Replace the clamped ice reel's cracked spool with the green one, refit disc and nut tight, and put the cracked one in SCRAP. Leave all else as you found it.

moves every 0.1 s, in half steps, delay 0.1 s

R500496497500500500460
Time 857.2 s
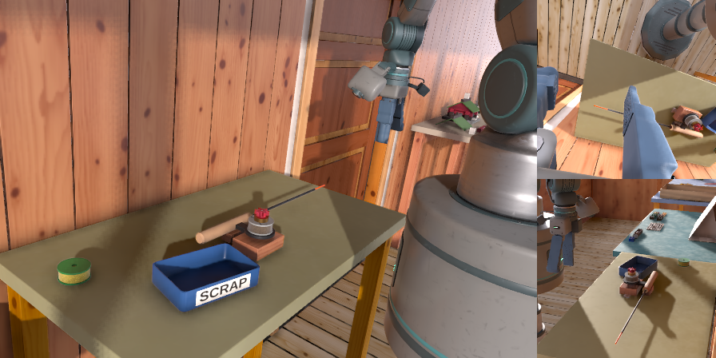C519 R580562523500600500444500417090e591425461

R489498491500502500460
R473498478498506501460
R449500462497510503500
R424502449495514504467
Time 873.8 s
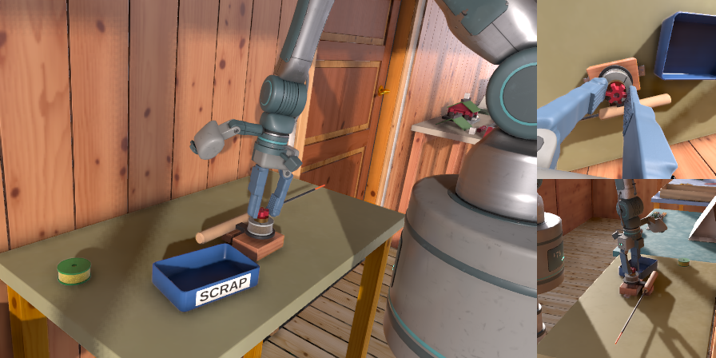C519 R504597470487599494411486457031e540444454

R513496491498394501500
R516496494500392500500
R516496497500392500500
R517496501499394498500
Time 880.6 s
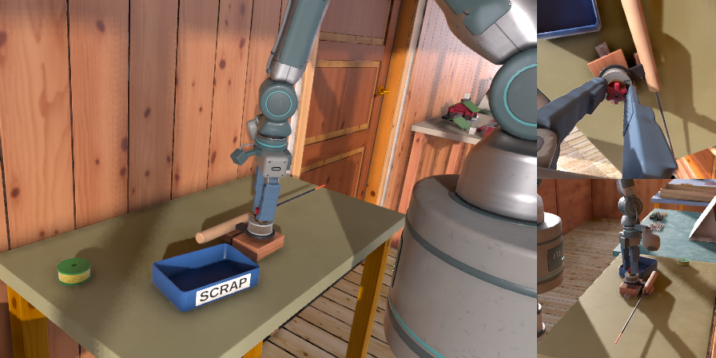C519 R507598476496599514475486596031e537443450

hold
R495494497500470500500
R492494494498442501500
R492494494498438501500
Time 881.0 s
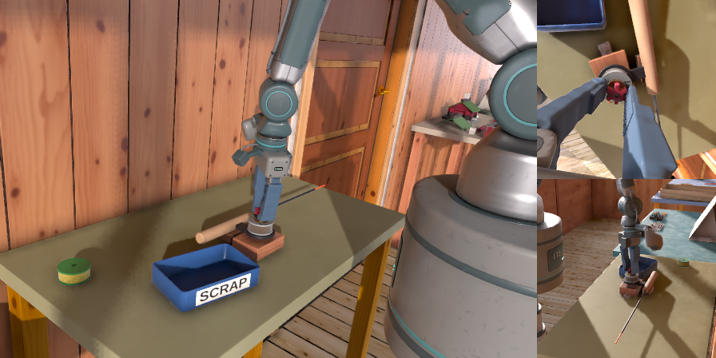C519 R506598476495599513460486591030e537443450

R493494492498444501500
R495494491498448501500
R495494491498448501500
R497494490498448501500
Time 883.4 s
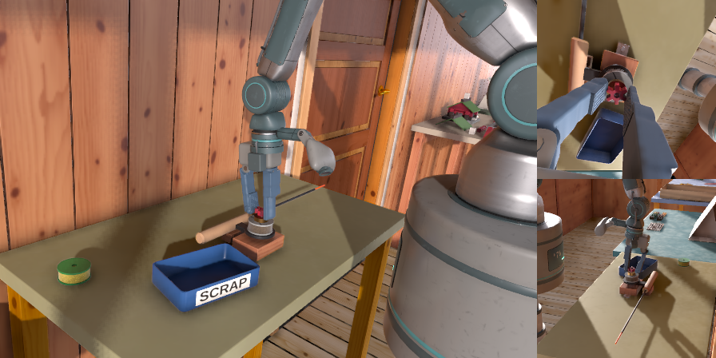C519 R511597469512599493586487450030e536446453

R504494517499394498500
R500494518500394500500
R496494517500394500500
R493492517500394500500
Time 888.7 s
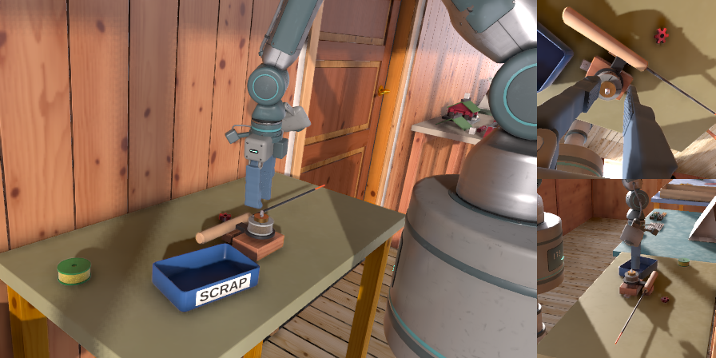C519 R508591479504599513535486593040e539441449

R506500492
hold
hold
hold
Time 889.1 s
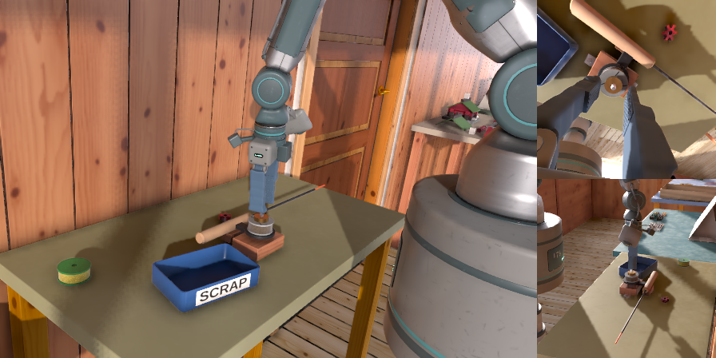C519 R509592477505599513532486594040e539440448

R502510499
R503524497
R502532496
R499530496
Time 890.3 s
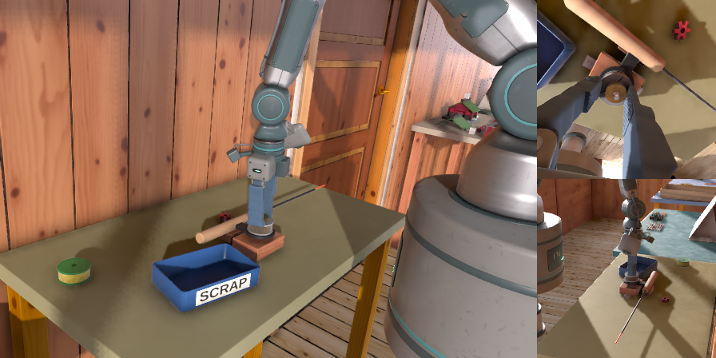C519 R509600476504599512533487594039e535446450

R502504499502500499490
R503504500502500499487
hold
R503504503503500497500
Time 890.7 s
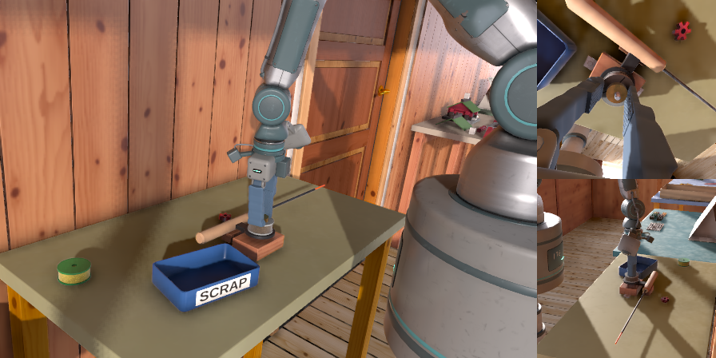C519 R509600475503599512533488594036e535446450

hold
hold
hold
hold
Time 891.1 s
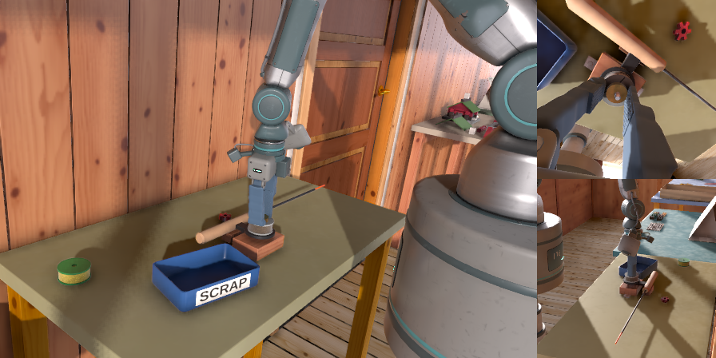C519 R509600475503599511533488594033e535446451

hold
hold
R503504500503500497493
R503504500502500499504
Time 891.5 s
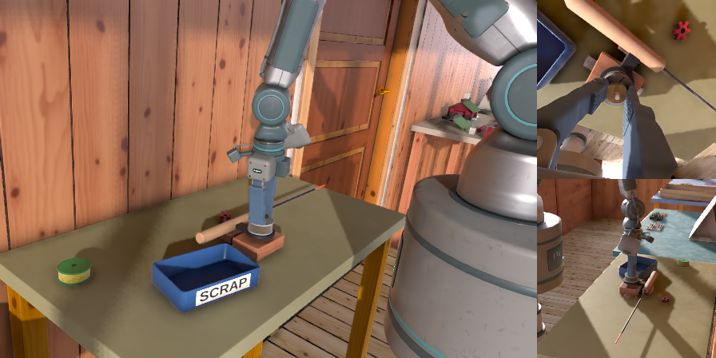C519 R509600475504599512533487594029e535446450

R503504500502500499500
hold
hold
hold
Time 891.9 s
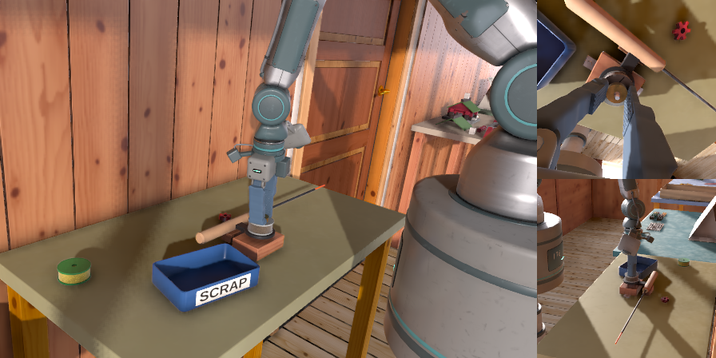C519 R509600475504599512533487594029e535446450

hold
R503488500
R503472500
R503458500
R498454501
R469462510500504500500
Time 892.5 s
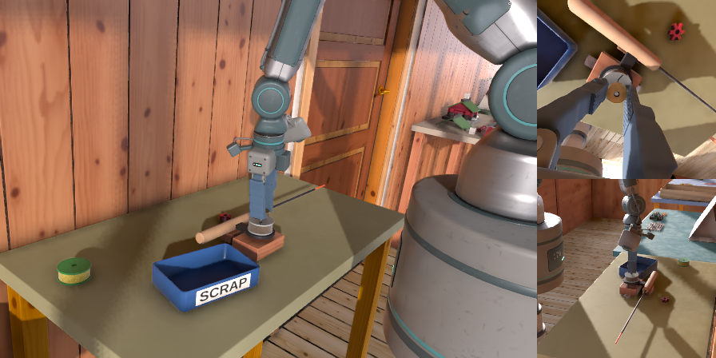C519 R509595476504599513533486594030e537442448

R437474522500510500500
R415486531500512500500
R408494534500512500500
R407506536500514500500
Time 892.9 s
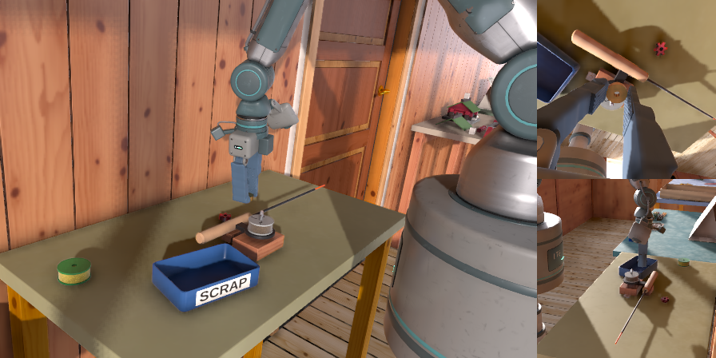C519 R497590480505599513538486591030e536443447

R413520530501514502500
R430544523501510502500
R450564519500506503500
R474578512500504503500
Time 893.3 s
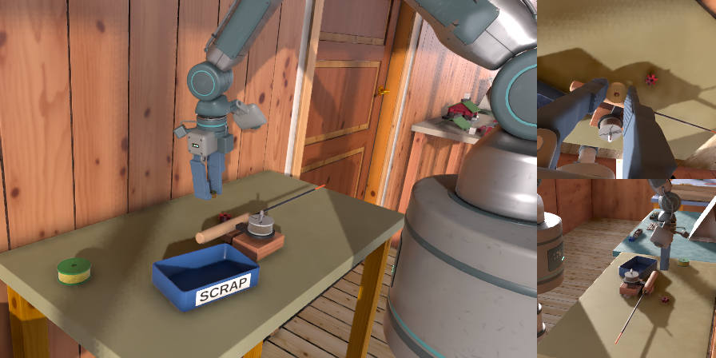C519 R478595487508599512546486587030e526456450

R491580505
R500570500
R502556499
R503536497501500502500
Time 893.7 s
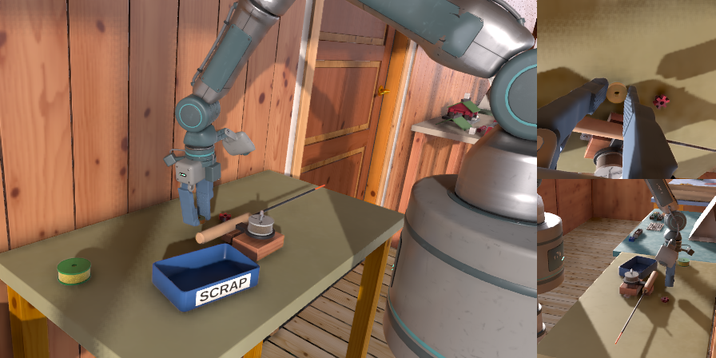C519 R474612488507599511548487587030e519470454

R502520499
R503506500
hold
hold
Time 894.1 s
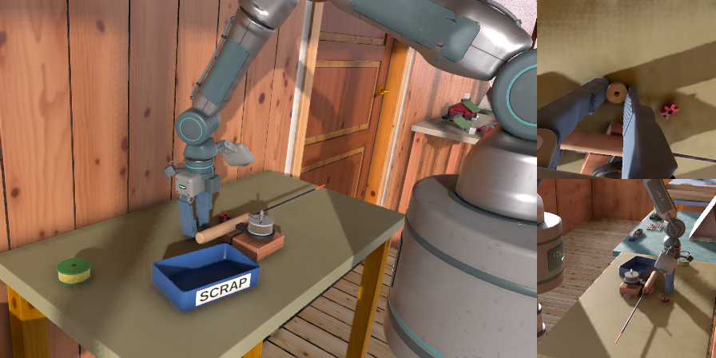C519 R474617488506599511548487587029e518474455

R504504499502500499510
hold
hold
hold
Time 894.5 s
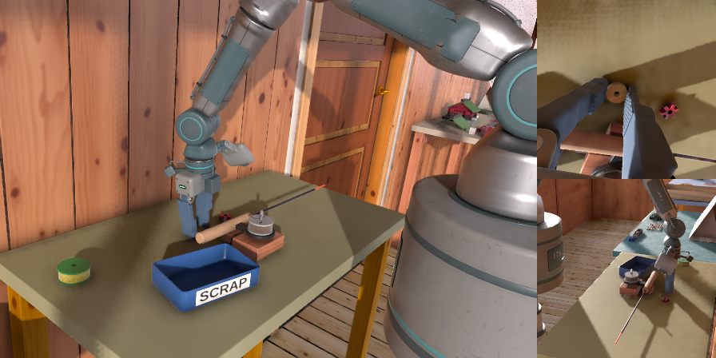C519 R474617489506599511548487587032e518474455

hold
hold
hold
hold
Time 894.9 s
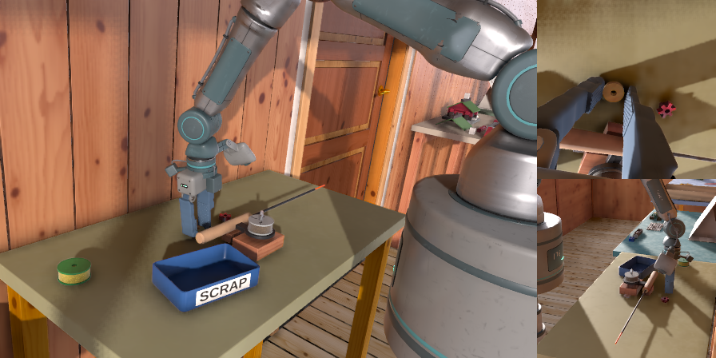C519 R475617490506599511549487586036e518474455

R499500493
R502492496
R502478496
R503458497
R506428498
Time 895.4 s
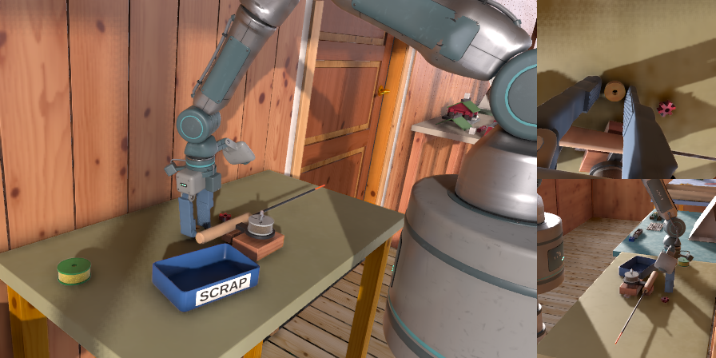C519 R474616489507599512548487587040e518473455

R513406497500498500526
R538402491500496500500
R565416484500492500500
R587444478500488500500
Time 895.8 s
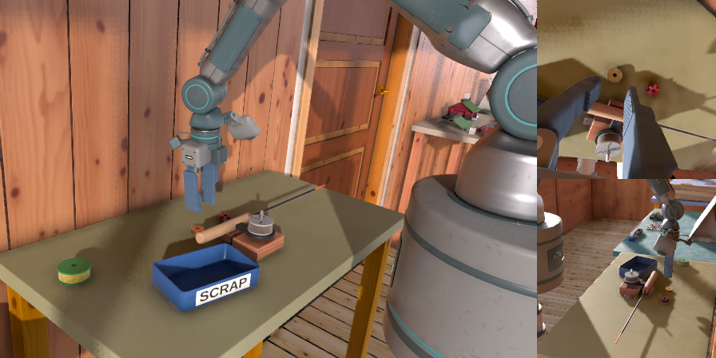C519 R476601488506599512547486587040e525458452

R601472473499486498500
R604492471499486498500
R598502473500486500500
R577508479500490500500
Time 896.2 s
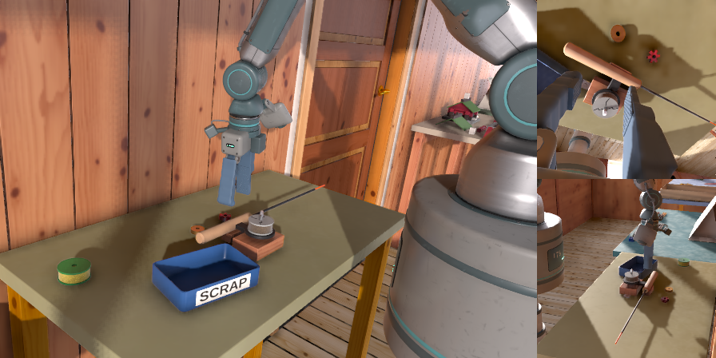C519 R499591483505599513538487592066e536444449

R551510485499494498500
R525508492
hold
hold
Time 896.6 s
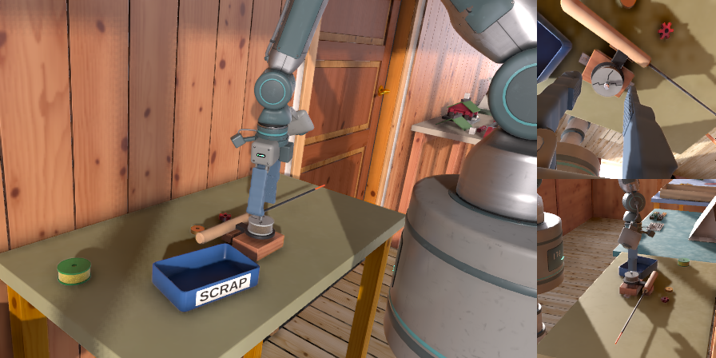C519 R510593479504599513533487594066e540441450

hold
hold
R502512499
R502528499502500499500
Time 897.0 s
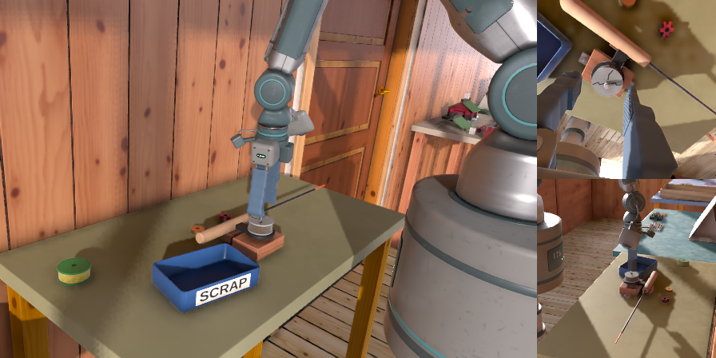C519 R510594479504599513533487594066e540441450

R502538499
R500540497
R500528494
R500514494
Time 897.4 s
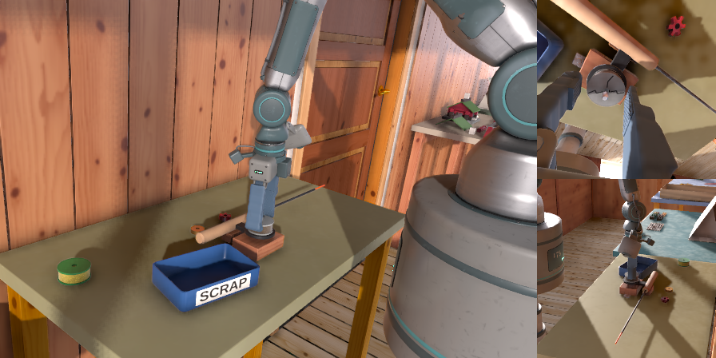C519 R510601479505599513533486593066e535447453

hold
hold
hold
R502498499500500500484
hold
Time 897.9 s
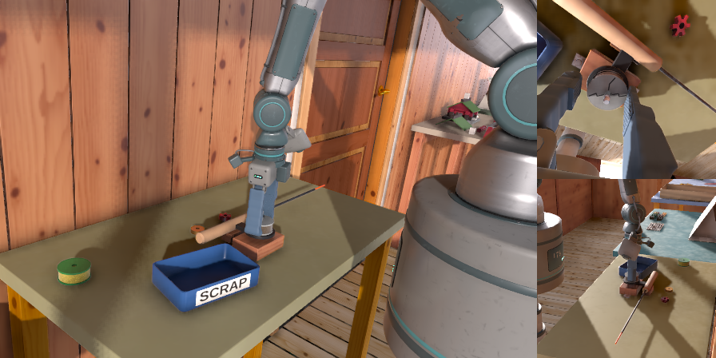C519 R510604479505599513533486593066e533449453

hold
hold
hold
hold
R503496500501500502495
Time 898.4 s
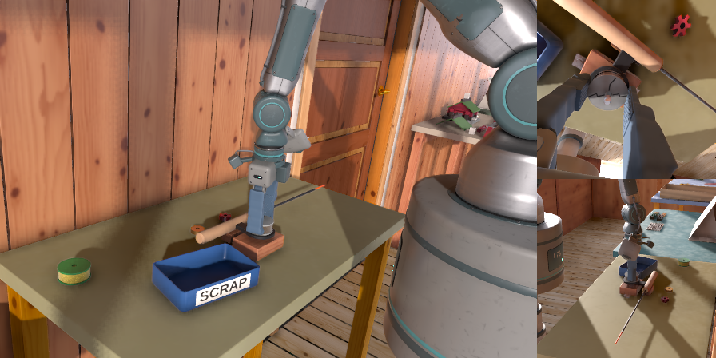C519 R510604478505599513533486593054e533449453

hold
hold
hold
R501482502
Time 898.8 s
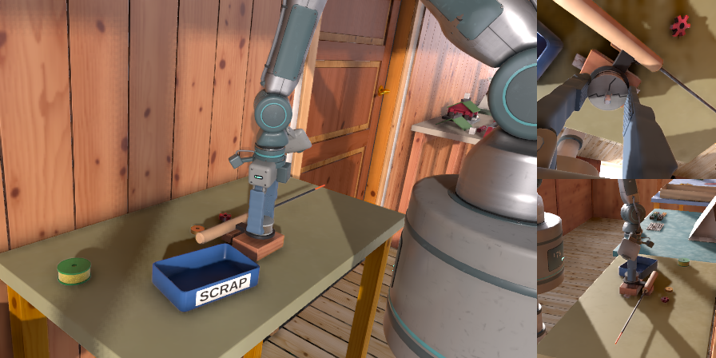C519 R510604478504599513533486593054e533449453

R501466502
R503456500
R503452500
R503450500
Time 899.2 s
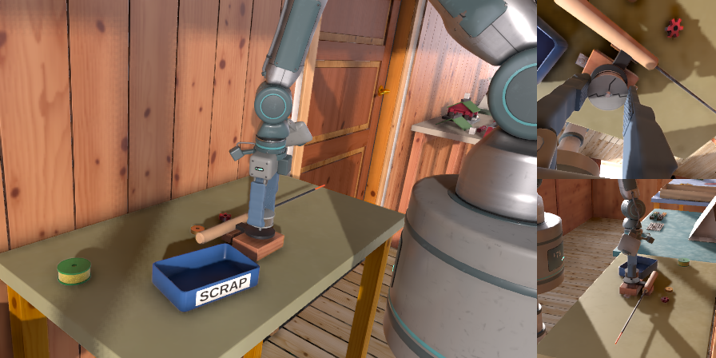C519 R510600478504599513533486593054e536445451

R496452498
R465462490
R432472482
R407484475499502498500
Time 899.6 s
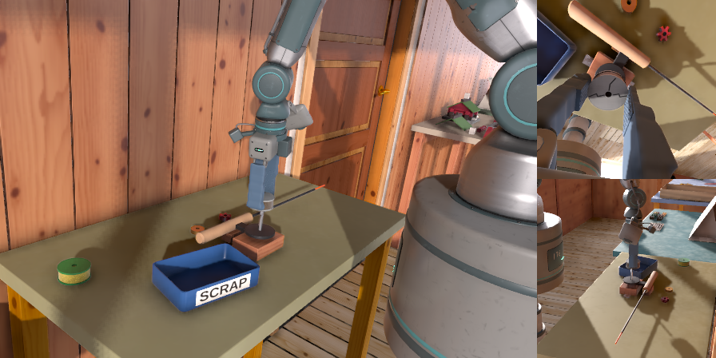C519 R507589478504599514533486593054e540439447

R397492472
R393496471
R396498471500502503500
R399504471
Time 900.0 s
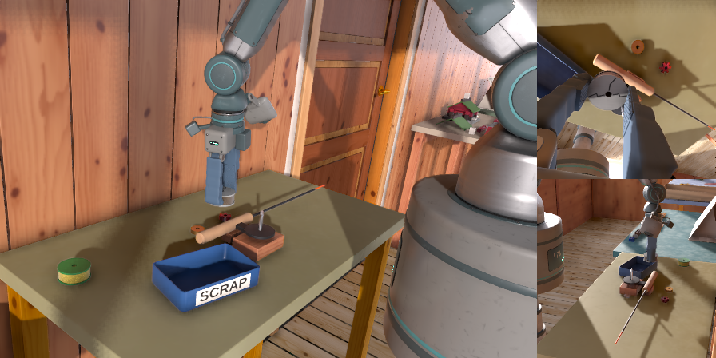C519 R485587472506599513534486593054e531444441

R403514473500502503500
R415538478
R436560484
R464576492
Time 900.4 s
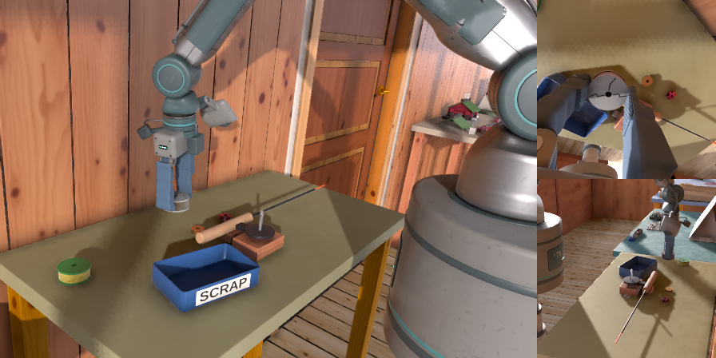C519 R466590467505599513535486593054e520456437

R486582496
R500576500
R503562500
R504542502
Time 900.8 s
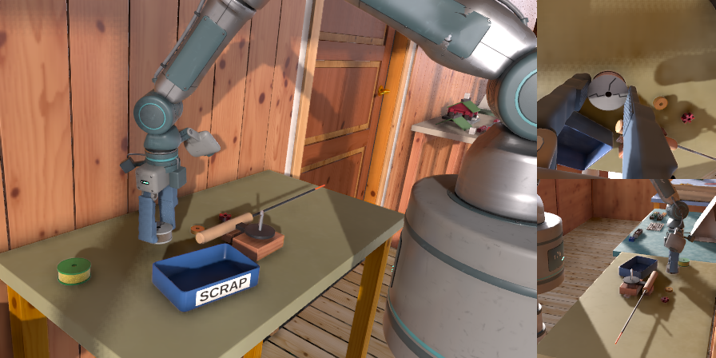C519 R458607465505599513535486593054e512470438

R504522502500502500500
R503506500
hold
hold
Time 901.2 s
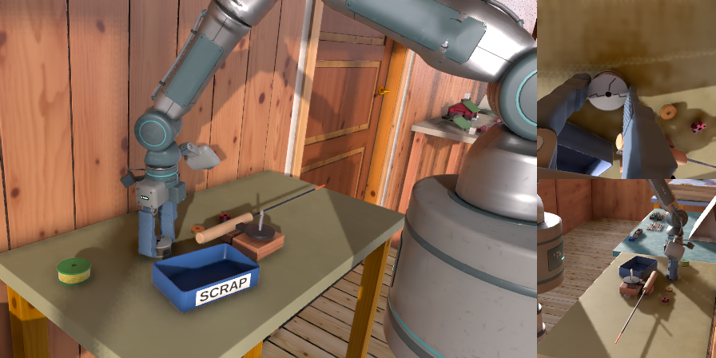C519 R458615465505599513536486592054e510475439

R503504500500500500512
hold
hold
hold
hold
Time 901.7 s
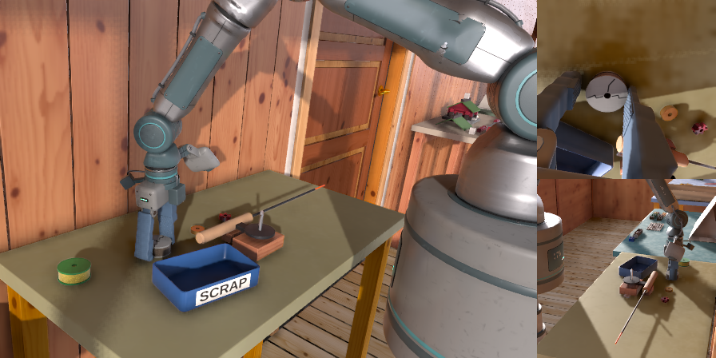C519 R458616465505599513536486592066e510476439

hold
hold
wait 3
R504494502
hold
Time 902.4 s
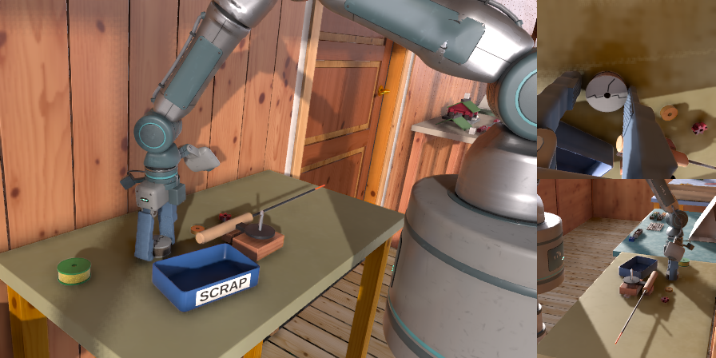C519 R458616465505599513536486592066e510476439

hold
hold
R504490505
R505482506
R504472505
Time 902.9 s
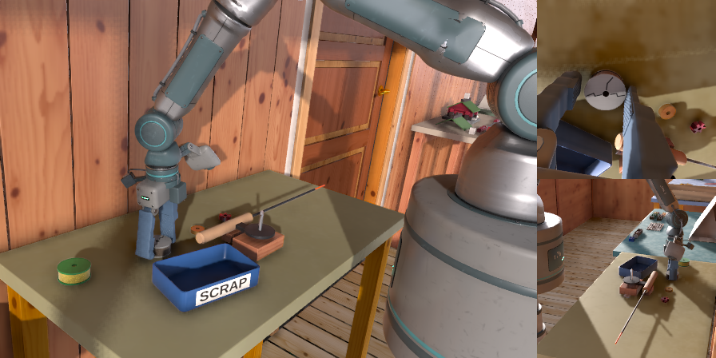C519 R459615466505599513536486592066e511475439

R500460497
R486444483500498500500
R470434468
R450450448
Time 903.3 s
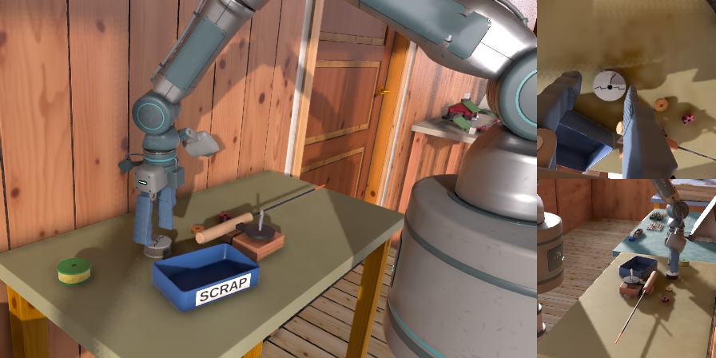C519 R456606463505599513535486593066e513469437

R434470433500498500500
R428490425
R427496428500498500500
R434508433500496500500
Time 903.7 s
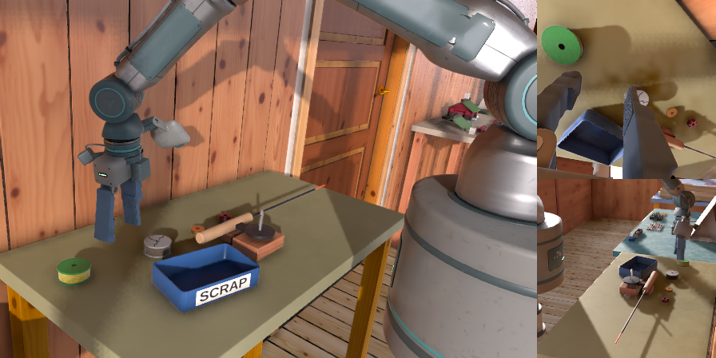C519 R441601449505599513534486593066e509471428

R441516440
R461524457
R480526477
R495516494
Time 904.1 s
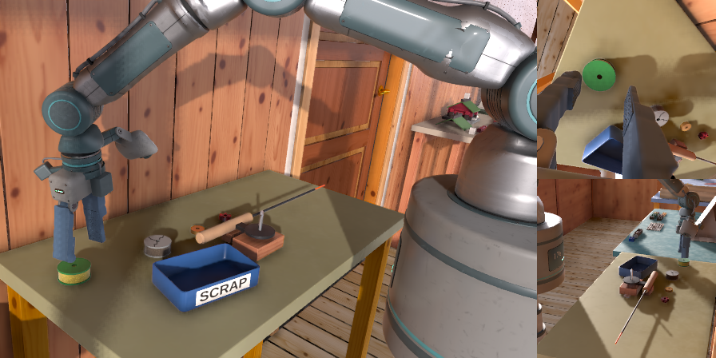C519 R430604438506599514533485593066e504483420

R502504499
hold
R503496500
hold
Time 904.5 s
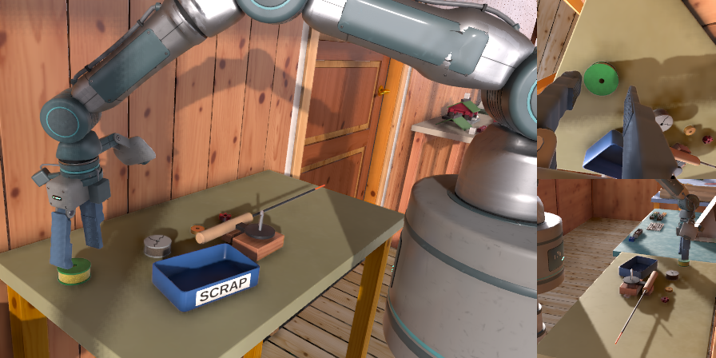C519 R429607437505599513533486593066e503486420

hold
R498506494
R494518490
R494528490
R496530493
